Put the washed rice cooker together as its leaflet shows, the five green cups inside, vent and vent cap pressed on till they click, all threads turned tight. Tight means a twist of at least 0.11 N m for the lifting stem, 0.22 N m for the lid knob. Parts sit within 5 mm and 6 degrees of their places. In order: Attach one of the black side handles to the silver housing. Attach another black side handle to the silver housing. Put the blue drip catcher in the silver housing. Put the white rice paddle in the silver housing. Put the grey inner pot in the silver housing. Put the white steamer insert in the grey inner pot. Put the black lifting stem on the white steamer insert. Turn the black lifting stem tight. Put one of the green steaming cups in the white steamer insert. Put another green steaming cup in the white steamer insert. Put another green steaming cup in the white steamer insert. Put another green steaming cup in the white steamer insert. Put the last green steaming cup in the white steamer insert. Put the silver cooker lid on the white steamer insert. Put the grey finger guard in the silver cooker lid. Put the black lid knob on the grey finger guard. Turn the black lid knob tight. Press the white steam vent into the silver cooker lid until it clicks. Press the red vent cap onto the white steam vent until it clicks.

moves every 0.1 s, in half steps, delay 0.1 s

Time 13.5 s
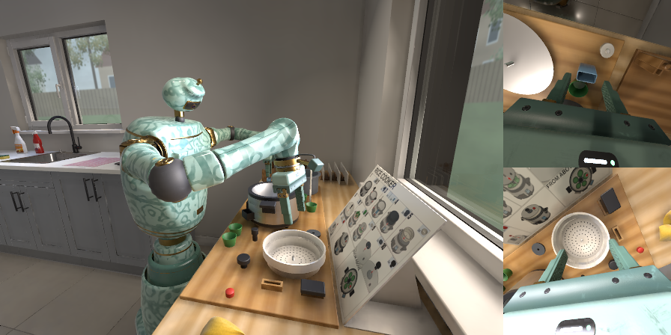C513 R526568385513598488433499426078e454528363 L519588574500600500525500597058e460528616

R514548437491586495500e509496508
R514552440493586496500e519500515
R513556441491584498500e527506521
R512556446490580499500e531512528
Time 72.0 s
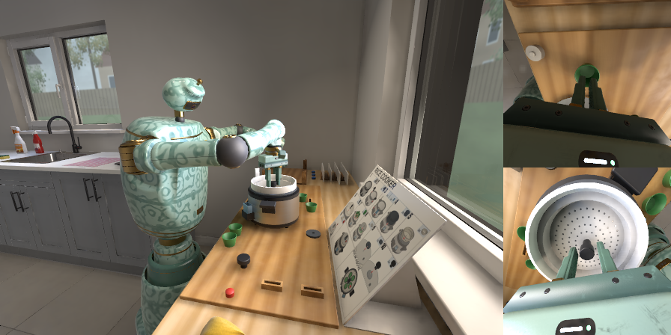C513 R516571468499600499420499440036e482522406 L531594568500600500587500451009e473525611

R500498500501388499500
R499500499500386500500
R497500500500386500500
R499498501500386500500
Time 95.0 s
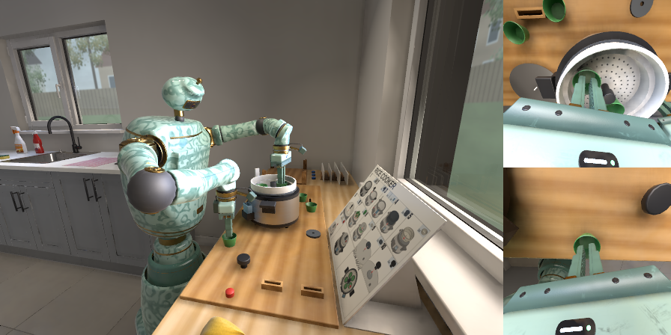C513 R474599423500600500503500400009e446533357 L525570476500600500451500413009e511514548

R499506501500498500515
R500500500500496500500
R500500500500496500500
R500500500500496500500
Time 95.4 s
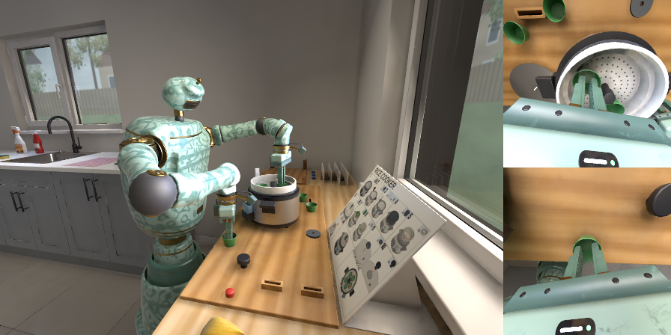C513 R474601423500600500505500400019e446534358 L525570476500600500451500413009e511514548

hold
hold
R497472500 L500468503
R500440503 L505440510500496500500
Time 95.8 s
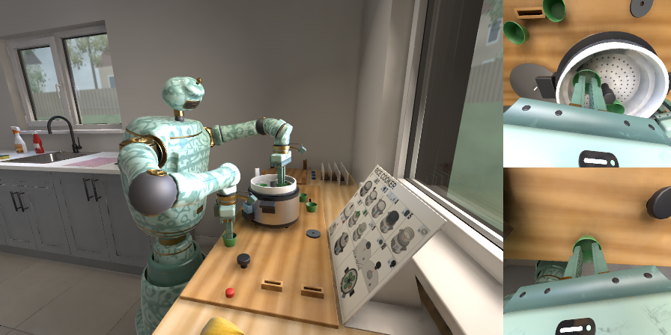C513 R474601423500600500506500400019e446534358 L525570476500600500451500413009e511514548

R513414515500494500500 L526438537500488500500e489460527
R531402531500488500500 L549460566500480500500e489476544
R550400546500480500500 L563498579500474500500e493502553
R559404554499476501500 L561532579500470500500e495522553
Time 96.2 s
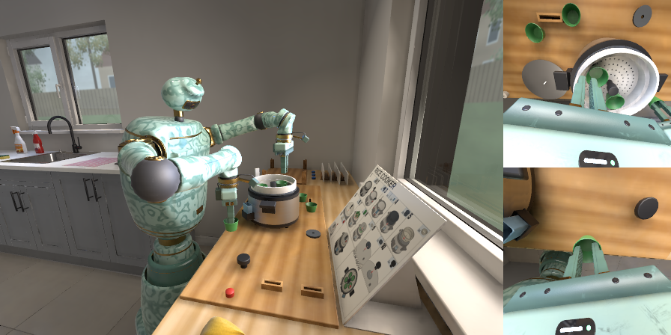C513 R479582427500600500512500401019e453522362 L533559485501600500461500408009e509508556

R562406556500476503500 L556558575500470500500e498536547
R562406556501476501500 L555572574500470500500
R562410556501474499500 L554578571500470500500
R562418559501474499500 L553580570501472499500
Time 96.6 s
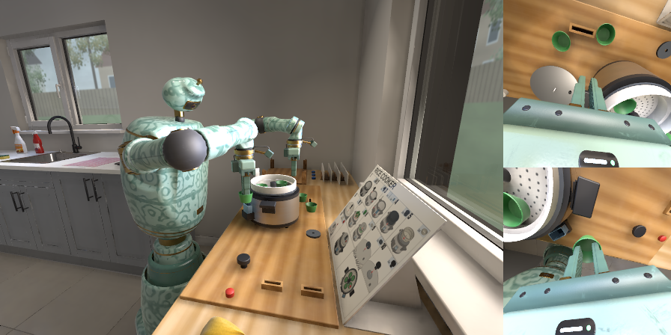C513 R491565437499600500528500404020e462513371 L544570499500600500480500402009e509514564

R567450560500476500500 L549580566501474499500
R569488560499476499500 L542576557500478500500
R565528556499478499500 L526564534499486499500
R553556548501484499500 L511546512500494497500
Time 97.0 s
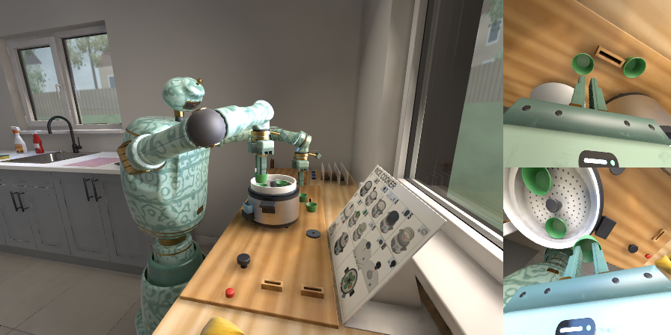C513 R505554450499600499545500411020e471504387 L555587513499600500499500400009e508525569

R531570528501490499500 L500524500
R513568509
R501550501
R499530501
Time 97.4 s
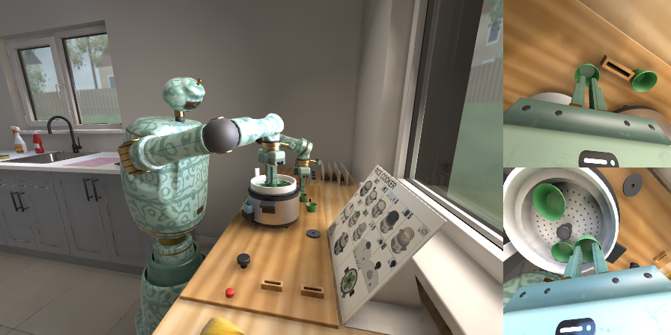C513 R513567457499600499553500415020e477511395 L556594515500600500502500400009e508528570

R500516500
R499508499
R499502499
hold
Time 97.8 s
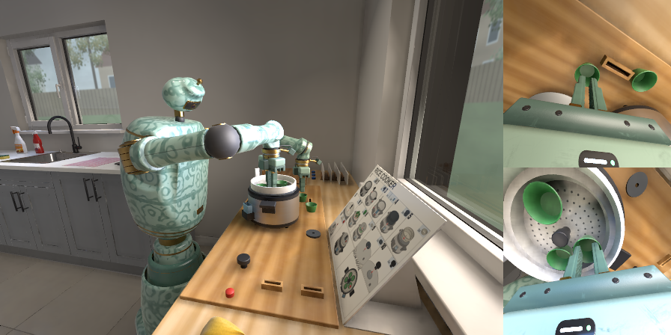C513 R513571457499600499553500415020e477514395 L556594515500600500502500400009e508528570

hold
R499500501500500500490
hold
hold
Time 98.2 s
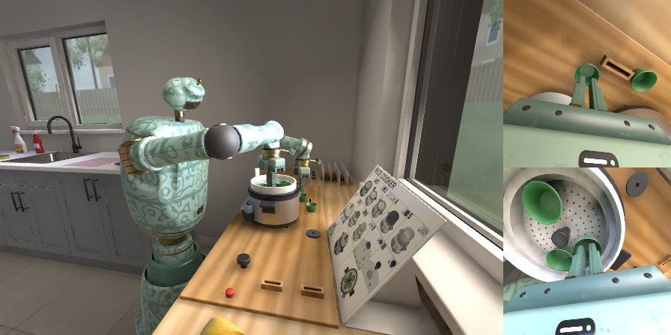C513 R513571457499600499553500415009e477514395 L556594515500600500502500400009e508528570

R499498499
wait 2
L500512500
L501524501
L501530501
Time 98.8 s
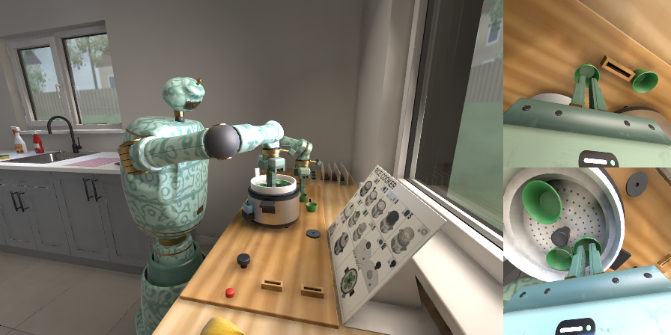C513 R513571457499600499553500415009e477514395 L556596515500600500502500400009e508529569

L501526501
L500516500
L499506499500500500514
L499500499500498500500
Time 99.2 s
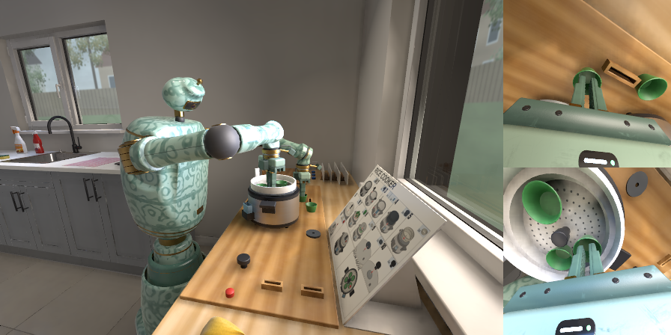C513 R513571457499600499553500415009e477514395 L557600515500600500502500400009e508532569

L500498500500496500500
L500498500500496500500
hold
hold
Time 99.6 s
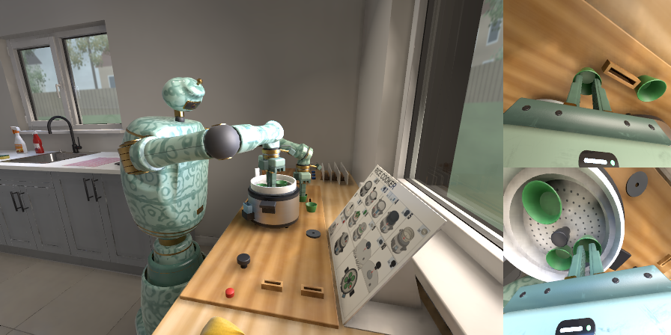C513 R513571457499600499553500415009e477514395 L557601515500600500504500400019e508532568

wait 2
R499468499 L499470501e500478503
R498438490500504500500 L496436499500502500500
R492434455500514500500 L478410485500508500500
R489452417500524500500 L459402468500514500500
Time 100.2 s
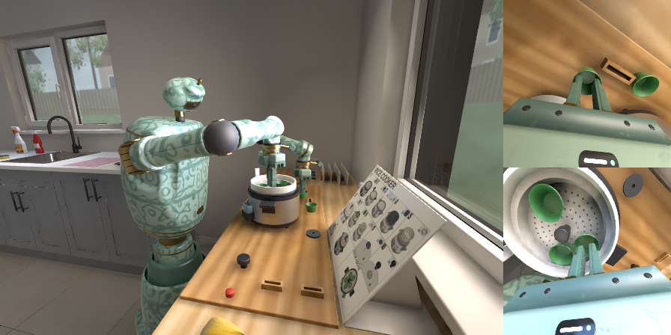C513 R514565456499600499552500414009e476510394 L557594515500600500503500400020e508528569

R489476390500530500500 L444400452500520500500
R487494380500534500500 L432404444501526501500
R487502377500534500500 L426408441501528501500e496440483
R488504379500534500500 L426408441500528500500e496434475
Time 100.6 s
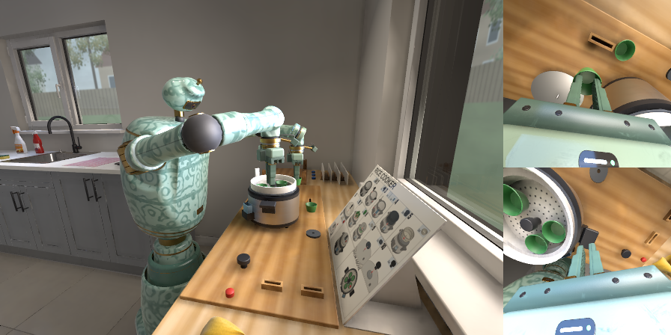C513 R511559435500600500533500405009e466507379 L546574506501600500489500401020e507517569

R487506383499532501500 L424410441500528503500
R488506394497530500500 L424418441500526503500
R492502420497522500500 L422448437499526501500
R493502448499514501500 L419484435500528500500
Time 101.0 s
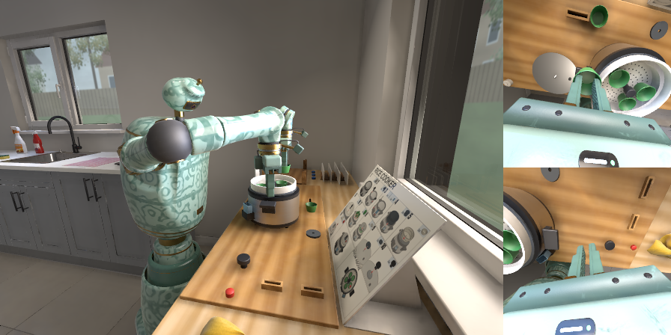C513 R509560408500600500507500400009e451509363 L528553492501600500468500405020e506502561

R497500476 L425524440501524501500
R500500494499502499500 L437552451500520503500
L459568468499512501500
L479568484499506501500
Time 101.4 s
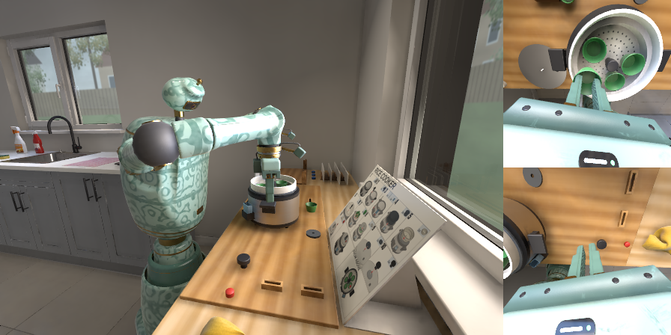C513 R508561403500600500503500400009e450510362 L513560480500600500452500412020e509506553

L493550496
L497530500
L499514501
L499506501
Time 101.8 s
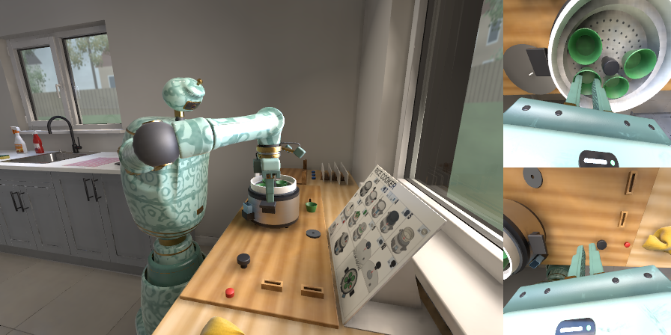C513 R508561403500600499503499400009e450510362 L512569479500600500451500413020e510511552

L500502500
hold
hold
hold
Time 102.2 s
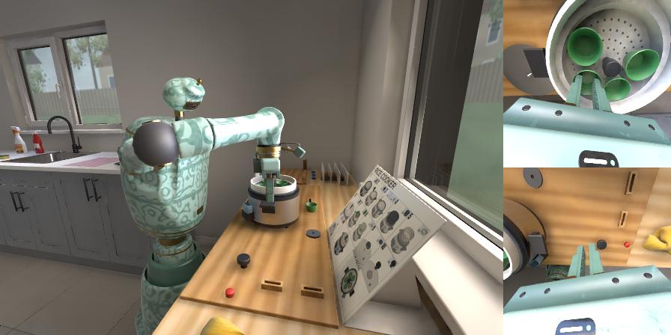C513 R508561403500600499503499400009e450510362 L512570479500600500451500413020e511512552

L499498501501500499490
hold
L500498500500500500497
hold
hold
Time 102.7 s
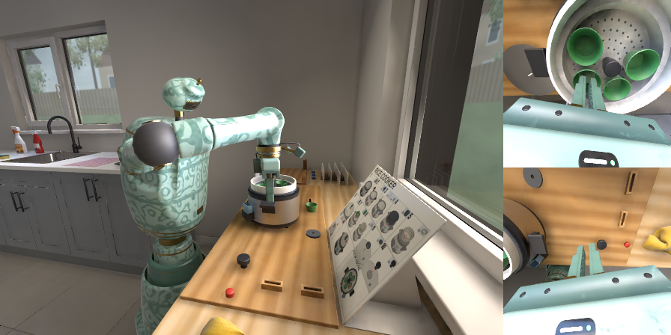C513 R508561403500600499503499400009e450510362 L512570479500600500451500413007e511511552

hold
L501466501
L514436502499496499500
L553436507499488499506
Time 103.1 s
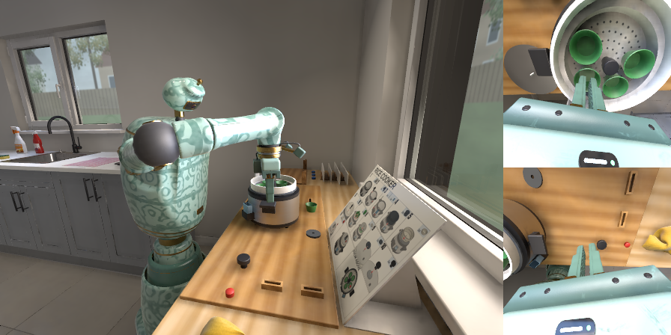C513 R508561403500600499503499400009e450510362 L513563479500600500452500412007e510507553

L594454512500478500500
R500500500 L618474515501474501497
L621494515500472500500
L610524513501470499500
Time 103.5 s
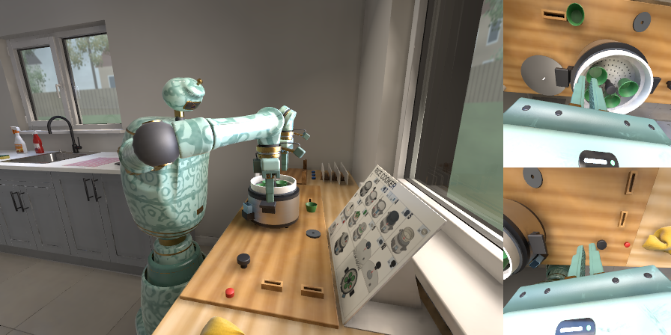C513 R508561403500600499503499400009e450510362 L533557482499600500466500406010e509506552

L596552514500470497500e511534473
L577584510500472497500e512546475
L563606508500472497500
L553616505500474497500
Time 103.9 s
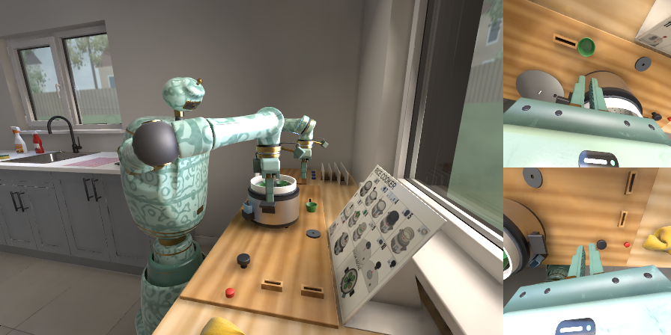C513 R508560403500600499503499400009e449510362 L552570484499600500487500401010e511513546

L546612506500476497500
L527586503500484497500
L510558501
L501532499
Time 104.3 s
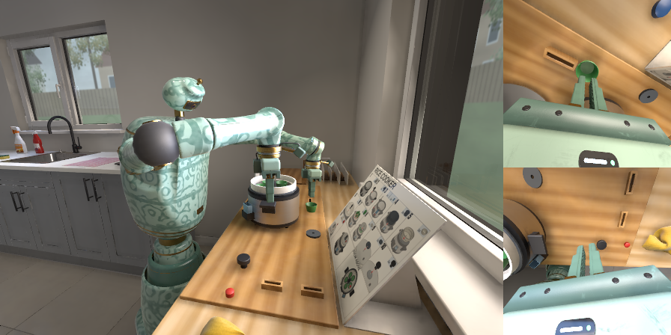C513 R508561403500600499503499400009e449510362 L560590485500600500502500400010e513526541

L500514500
L499504499500500500500
hold
hold
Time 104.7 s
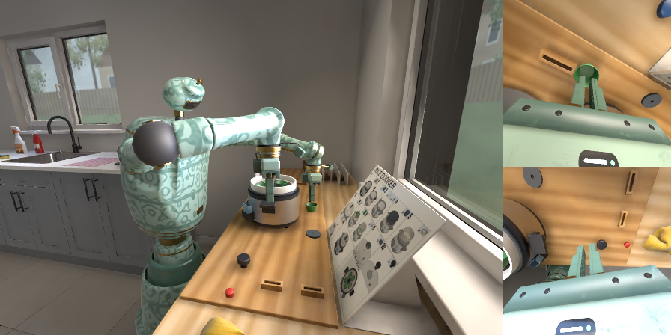C513 R508560403500600499503499400009e449510362 L560594485500600500502500400010e513529540

hold
L499512501
L500526503
L500532503
L500528500
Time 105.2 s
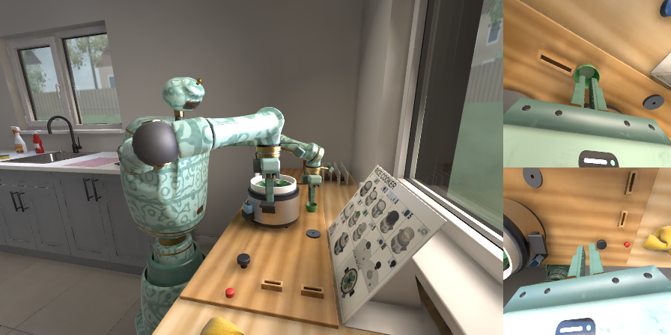C513 R508561403500600499503499400009e449510362 L560597485500600500502500400010e513532540

L499516499
L500506500500498500514
L499502501500496500500
L497500500500496500500
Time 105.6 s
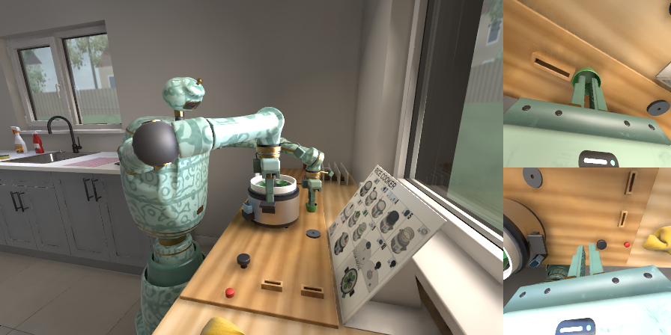C513 R508560403500600499503499400009e449510362 L561601485500600500502500400015e513533539

hold
L500500500500498500500
hold
hold
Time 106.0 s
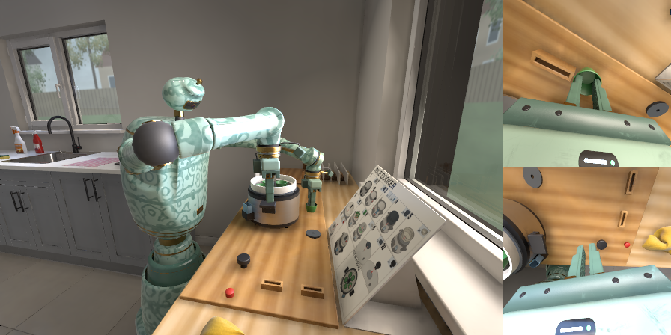C513 R508560403500600499503499400009e449510362 L560601485500600500504500400020e513533539

hold
hold
L499480501e502482504
L497456500
L497420500500502500500
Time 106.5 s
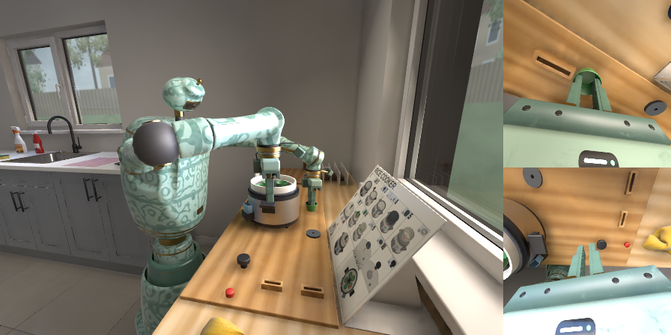C513 R508561403500600499503499400009e449510362 L560598485500600500505500400020e513532539

L494392497500504500500
L484378491500512500500
L474376481500520500500e493430499
L465376476500526500500e490428493
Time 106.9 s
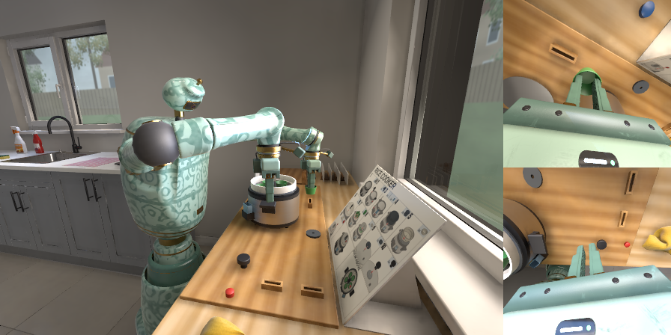C513 R508560403500600499503499400009e449510362 L558576483501600500499500400020e513521541

L458380472501532501500e487430485
L446402464501532501500e486442482
L434430454500532500500e488456484
L416468440500532500500e493480481
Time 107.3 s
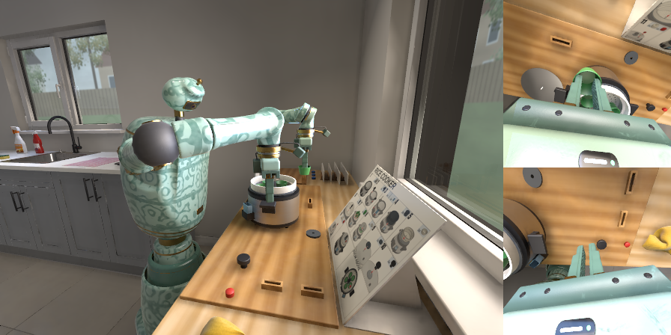C513 R508561403500600499503499400009e450510362 L548553477501600500477500403020e510507539

L405504435501532501500e497498476
L412538442501530501500e503514473
L428560451499524501500
L458570472499514501500
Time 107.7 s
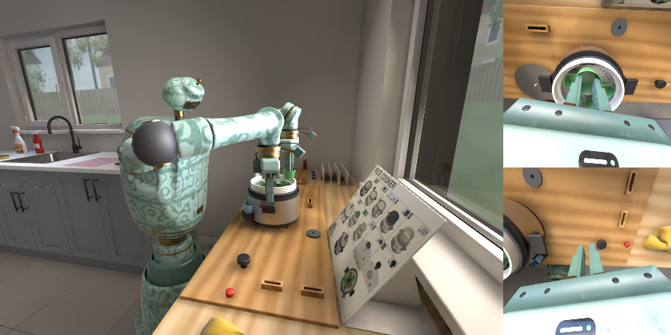C513 R508561403500600499503499400009e449510362 L530556464501600501455501410020e509505535

L482568490
L494550497
L497530500
L499514501
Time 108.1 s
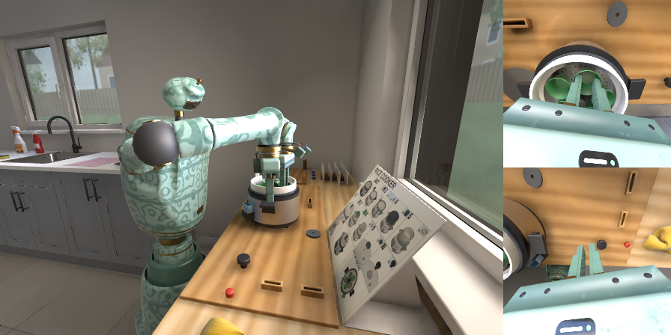C513 R508561403500600499503499400009e450510362 L526569461500600500452500412020e511513533

L500506500
hold
hold
hold
L499498501500502500490
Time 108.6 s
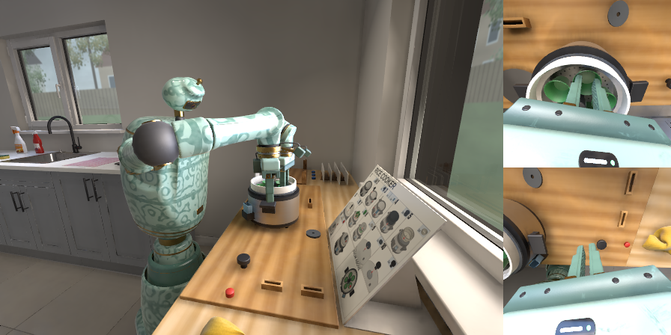C513 R508561403500600499503499400009e449510362 L526570461500600500452500412020e511515533

hold
L499500501500500500500
hold
hold
hold
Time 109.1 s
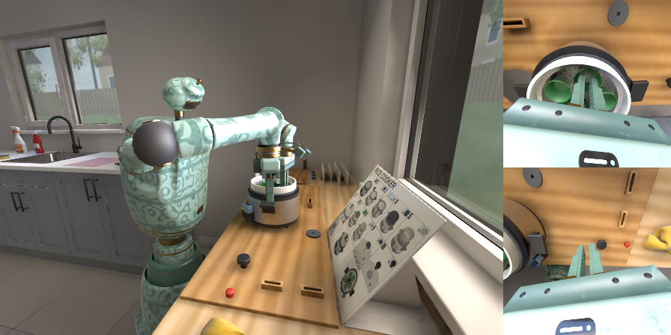C513 R508561403500600499503499400009e449510362 L526570461500600500451500413010e511515533

L499490499
L499482499
L499466501
L499454501
L499448501
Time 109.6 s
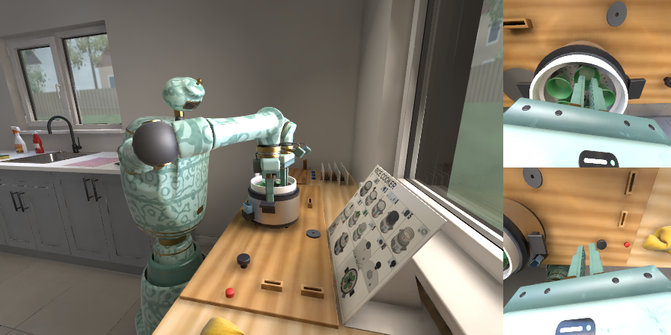C513 R508561403500600499503499400009e449510362 L526567461500600500451500413010e511513533

L500450500
L500462500
L499476501
L497488500
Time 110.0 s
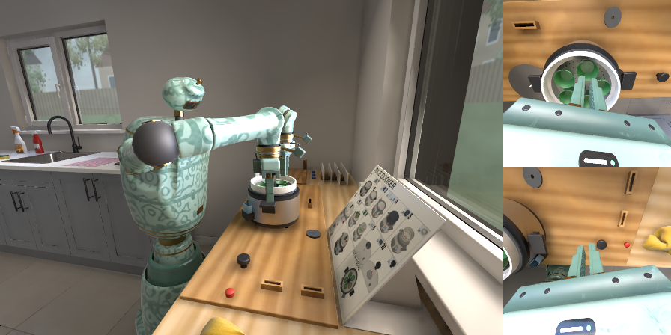C513 R508560403500600499503499400009e449510362 L526557461500600500451500413010e510507533

hold
L500498500
hold
hold
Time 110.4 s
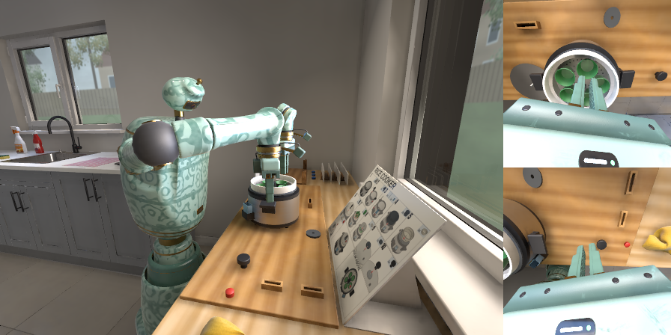C513 R508561403500600499503499400009e449510362 L527555461500600500452500413010e509506533

hold
R509506508500498500540 L495502517500500500515
R524514519500496500540 L490504537
R544526535500494500537 L487508571
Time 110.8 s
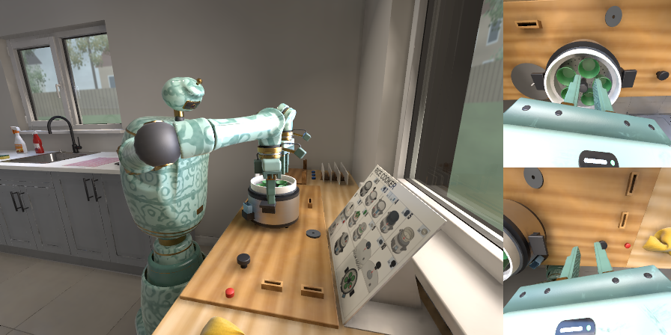C513 R510562405500600500504500400049e452510363 L526556465500600500451500413025e510506537

R563538549500490500500 L481512599e499500599
R575546560500486500500 L477516614e490502618
R580548564500486500500 L476518622
R582550564500486500500 L476522622
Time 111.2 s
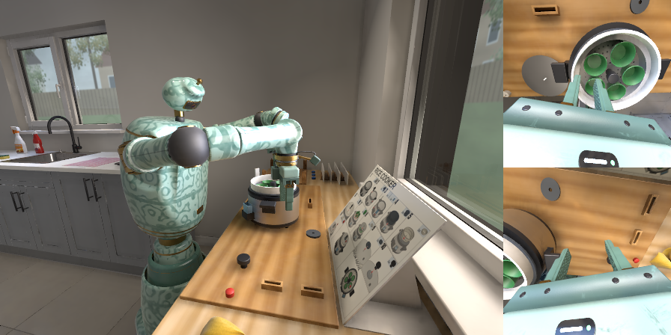C513 R526571417498600499513500401064e467514376 L522559488501600499452500413025e508507561

R582552564500486497500 L476528616
R581554563500486497500 L477540609
R575556560500486497500 L479556600
R565568551500486497500 L482574592
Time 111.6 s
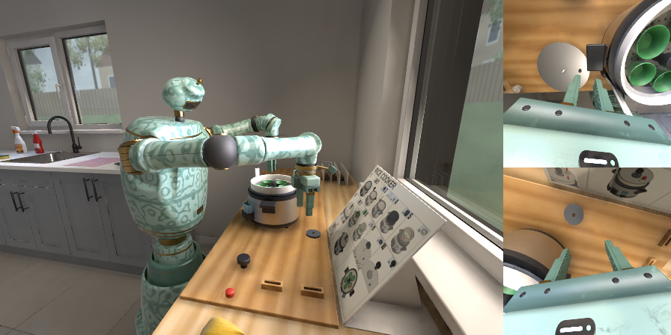C513 R543583429498600499523500403064e479522397 L517568511501600499451500413025e500515583

R549576539500488497500 L483586584
R528566520 L485590573
R510546507 L486588560
R503524500 L490570537
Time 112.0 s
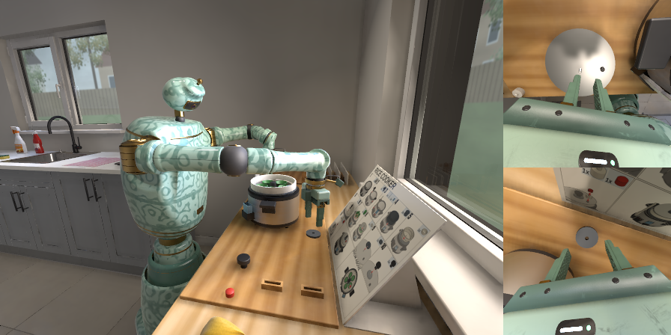C513 R550596435499600499529499404064e483529410 L515585526500600500451500413025e493525594

L495548514
R500500500 L499526501
L500510500
L499502501
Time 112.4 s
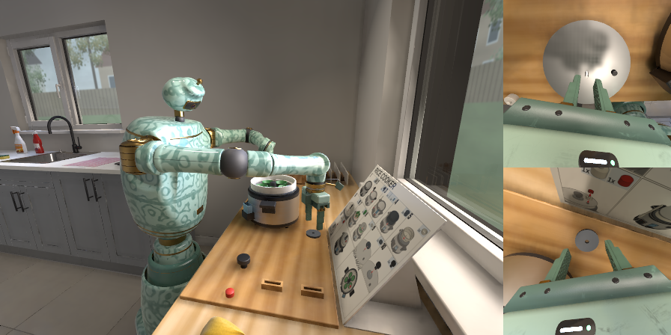C513 R550598435499600499529499404064e483531410 L514594529500600500451500413025e490530598

hold
hold
hold
L499508499
L500518500
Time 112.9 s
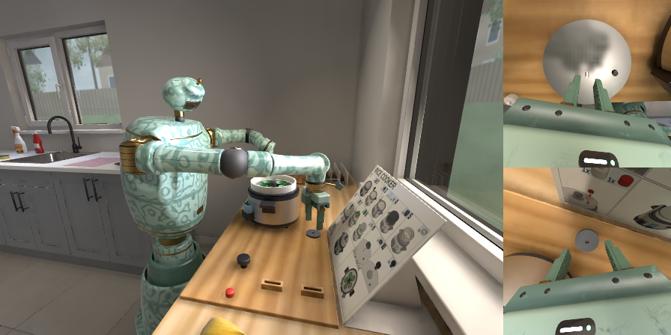C513 R550598435499600499529499404064e483531410 L514594529500600500451500413025e490531598

L500530500
L499538501
L497534500
L499522499
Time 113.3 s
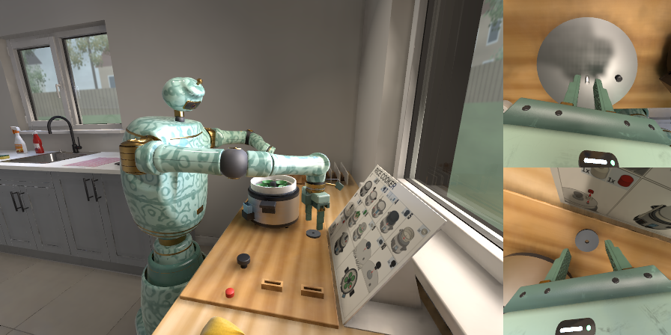C513 R550598435499600499529499404064e483531410 L514602529500600500451500413025e490533597

L500510500
hold
hold
L499498499499500499475
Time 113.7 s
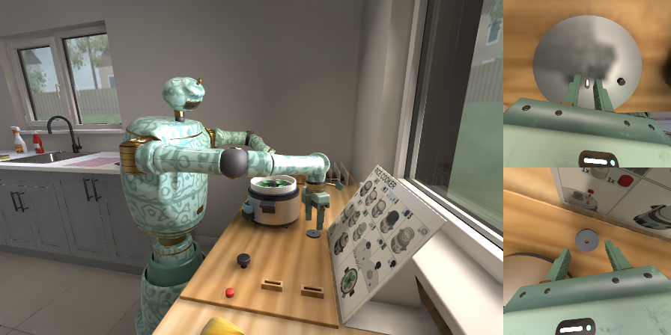C513 R550598435499600499529499404064e483531410 L514604529500600500451500413025e490535597

hold
hold
hold
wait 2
L493460502
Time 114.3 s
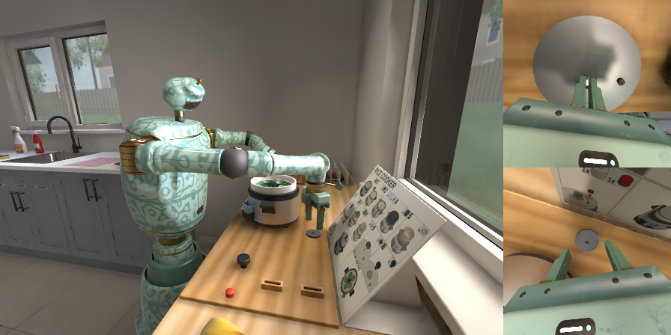C513 R550598435499600499529499404064e483531410 L514604529500600499451500413007e490535597

L486420504e492458512
L479396505
L474390508
L471388509
